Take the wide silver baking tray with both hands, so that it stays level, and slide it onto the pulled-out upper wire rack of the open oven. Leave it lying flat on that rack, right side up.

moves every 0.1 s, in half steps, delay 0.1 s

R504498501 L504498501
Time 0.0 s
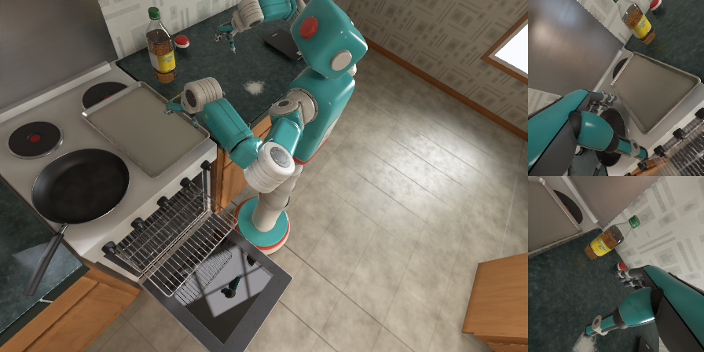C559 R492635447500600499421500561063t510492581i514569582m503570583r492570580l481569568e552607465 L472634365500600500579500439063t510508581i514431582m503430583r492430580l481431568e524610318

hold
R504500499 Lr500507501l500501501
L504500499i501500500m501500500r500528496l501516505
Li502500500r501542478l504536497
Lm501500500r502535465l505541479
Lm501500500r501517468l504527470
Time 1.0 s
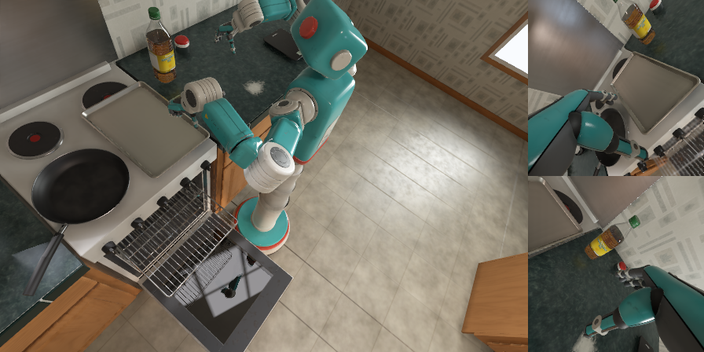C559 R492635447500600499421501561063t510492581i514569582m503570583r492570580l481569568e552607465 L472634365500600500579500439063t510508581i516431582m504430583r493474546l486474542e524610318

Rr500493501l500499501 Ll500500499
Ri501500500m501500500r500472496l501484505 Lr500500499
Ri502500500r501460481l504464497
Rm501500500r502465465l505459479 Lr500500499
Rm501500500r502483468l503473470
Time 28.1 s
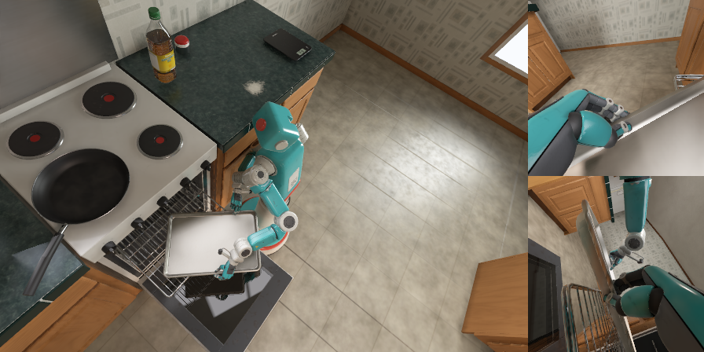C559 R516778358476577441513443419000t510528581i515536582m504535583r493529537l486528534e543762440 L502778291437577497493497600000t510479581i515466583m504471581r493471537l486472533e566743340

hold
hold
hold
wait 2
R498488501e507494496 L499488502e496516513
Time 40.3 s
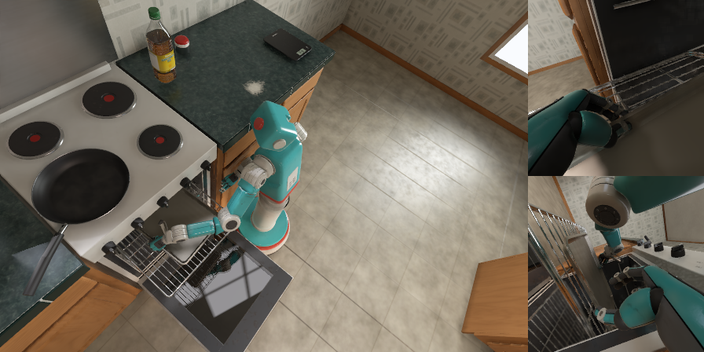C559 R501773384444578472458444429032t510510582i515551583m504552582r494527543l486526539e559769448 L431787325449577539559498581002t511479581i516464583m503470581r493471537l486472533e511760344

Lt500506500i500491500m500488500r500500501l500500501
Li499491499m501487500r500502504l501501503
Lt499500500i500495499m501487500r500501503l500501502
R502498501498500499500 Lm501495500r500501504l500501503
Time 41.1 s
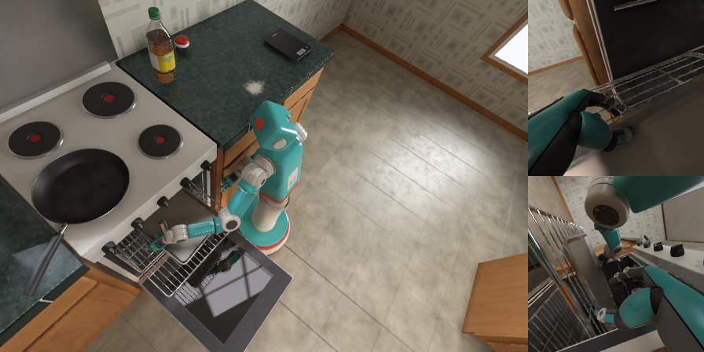C559 R501773384444578471458444429032t510510582i515551583m504552582r494527543l486526539e559769449 L431787325449576539559498581022t510485582i516453583m504453582r493473542l486474537e511760344

L514464496t500502500i500498500m500498500
L525454493r500500501l500500501
L539446487t500504500i500496500m500496500
L556440481m500497500
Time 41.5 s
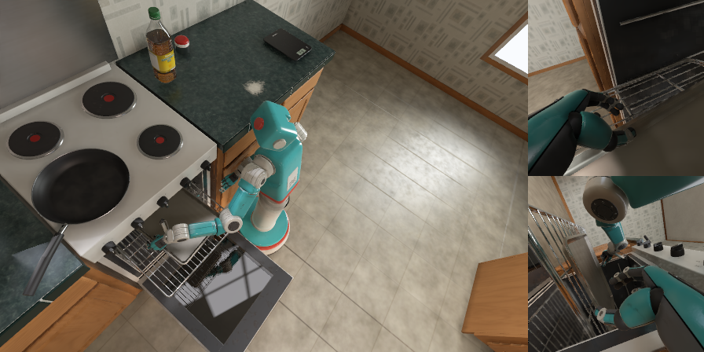C559 R501773384444578471458444429032t510510582i515551583m504552582r494527543l486526539e559769449 L434780323449576539559498581026t510487582i515451583m504451583r493473543l486475539e513760342

L565440478
L569444477r500501500
L569450477
L563458479
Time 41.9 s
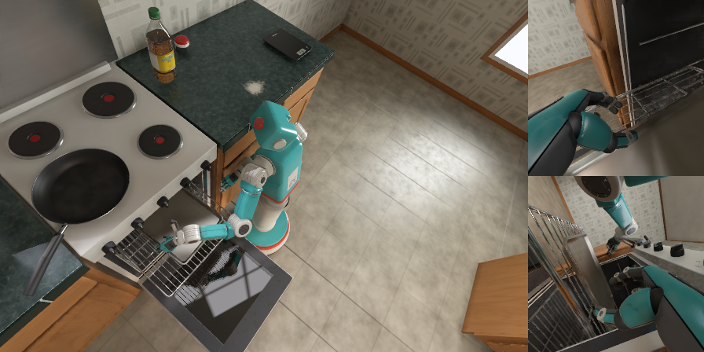C559 R501773384444578471458444429032t510510582i515551583m504552582r494527543l486526539e559769449 L446768319449576539559498581032t510490582i515448583m504448583r493473543l486474539e523759337

L549468483
L537478488
L525486493
hold
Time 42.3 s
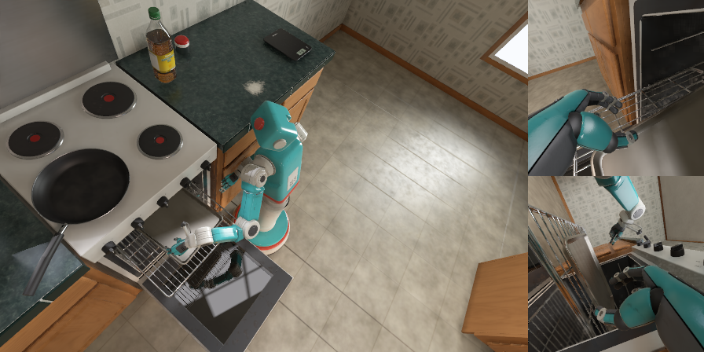C559 R501773384444578471458444429032t510510582i515551583m504552582r494527543l486526539e559769449 L457761315449576539559498581032t510490582i515448583m504448583r493474543l486474539e530758335

hold
hold
hold
hold
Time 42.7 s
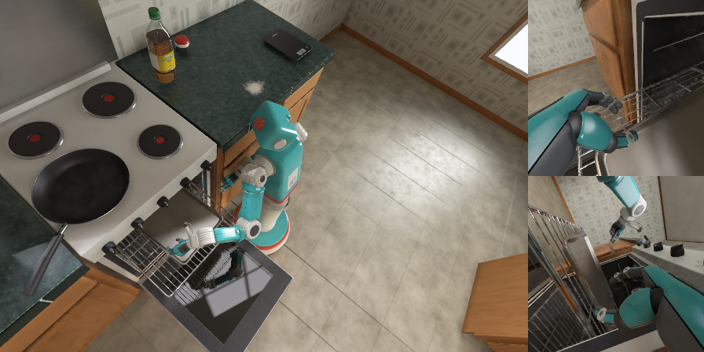C559 R501773384444578471458444429032t510510582i515551583m504552582r494527543l486526539e559769449 L458761315449576539559498581032t510490582i515448583m504448583r493474543l486474539e531758335

hold
hold
hold
hold
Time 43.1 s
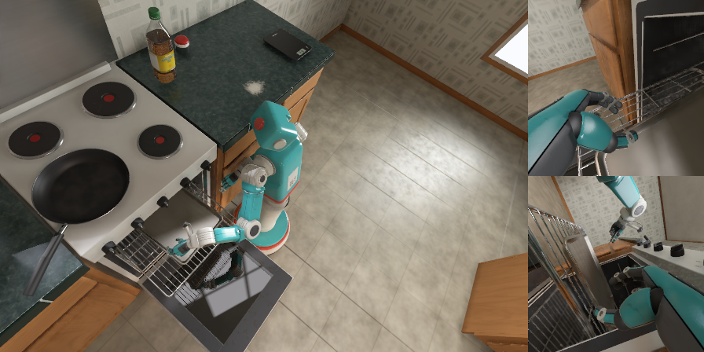C559 R501773384444578471458444429032t510510582i515551583m504552582r494527543l486526539e559769449 L458761315449576539559498581032t510490582i515448583m504448583r493474543l486474539e531758335

hold
hold
hold
hold
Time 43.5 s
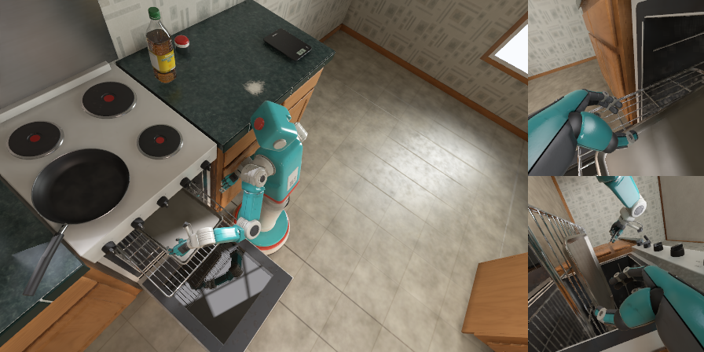C559 R501773384444578471458444429032t510510582i515551583m504552582r494527543l486526539e559769449 L458761315449576539559498581032t510490582i515448583m504448583r493474543l486474539e531758335

done
